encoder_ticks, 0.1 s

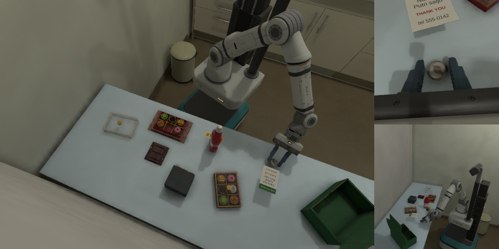R joints -76 34 107 -73 48 -54, 354 520 733, 75 8 -65, 10 -99 0, 37. Torso joints 256. Base. Camera 841 390 1618, -37 -28 -88, -65 76 3
1184,2429,3262,1219,2596,1437,37,256,0,0,2048

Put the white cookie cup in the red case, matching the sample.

1184,2433,3264,1213,2594,1445,36,256,0,0,2048
